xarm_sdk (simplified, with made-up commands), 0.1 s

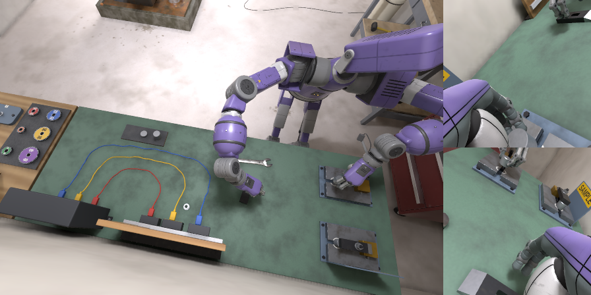R 601 -294 47, 0 0 -100, 18 98 0, 65, tips 15 7 124, 23 87 126, 6 87 126, -10 40 66. L 495 82 67, 0 0 -100, -87 49 0, 23, tips 15 -28 124, 24 -66 125, 5 -66 125, -10 -43 56. Base. Camera 809 -403 878, -40 -4 -91, -18 98 4
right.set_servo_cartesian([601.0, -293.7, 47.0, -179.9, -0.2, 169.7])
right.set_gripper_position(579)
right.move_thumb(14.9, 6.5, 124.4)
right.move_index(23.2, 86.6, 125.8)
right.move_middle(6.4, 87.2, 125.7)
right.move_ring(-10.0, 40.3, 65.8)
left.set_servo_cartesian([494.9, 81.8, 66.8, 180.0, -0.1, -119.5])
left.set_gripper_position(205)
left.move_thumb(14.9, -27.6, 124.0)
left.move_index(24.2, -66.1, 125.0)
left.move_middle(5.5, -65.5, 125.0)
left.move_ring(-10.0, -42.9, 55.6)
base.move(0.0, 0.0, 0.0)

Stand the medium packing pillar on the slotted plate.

right.set_servo_cartesian([600.9, -293.7, 46.9, -179.9, -0.2, 169.9])
right.set_gripper_position(577)
right.move_thumb(14.9, 6.6, 124.4)
right.move_index(23.2, 86.4, 125.8)
right.move_middle(6.4, 87.0, 125.7)
right.move_ring(-10.1, 40.8, 65.4)
left.set_servo_cartesian([495.9, 82.9, 62.8, 180.4, 0.2, -120.0])
left.set_gripper_position(74)
left.move_thumb(17.9, -57.8, 112.8)
left.move_index(21.8, -49.9, 119.4)
left.move_middle(5.9, -51.2, 119.1)
left.move_ring(-10.0, -42.2, 56.1)
base.move(0.1, 0.0, 0.0)
